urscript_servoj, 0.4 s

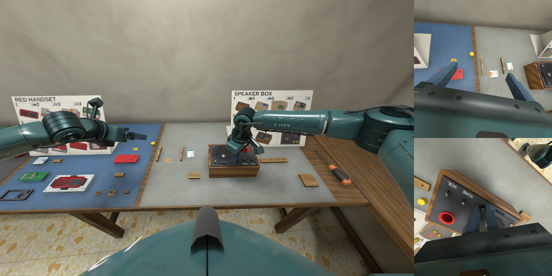R joints 86 30 -103 91 -92 74 -166, 481 -120 103, -1 1 -100, -73 68 2, 14. L joints 84 77 -93 120 -123 46 42, 509 297 217, 67 -19 -71, -25 -97 3, 110. Torso joints 440. Base. Head 0 43. Camera 112 0 571, 73 0 -68, 0 -100 0
servoj([1.5070, 0.5242, -1.8044, 1.5813, -1.6142, 1.3000, -2.8914]) # right
rq_move(222) # right
servoj([1.4655, 1.3441, -1.6166, 2.0948, -2.1387, 0.7954, 0.7376]) # left
rq_move(0) # left
set_torso([0.440])
set_base([0.000, 0.000, 0.0000])
set_head([0.0011, 0.7512])

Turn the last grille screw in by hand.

servoj([1.5070, 0.5243, -1.8043, 1.5814, -1.6141, 1.2998, -2.8930]) # right
rq_move(254) # right
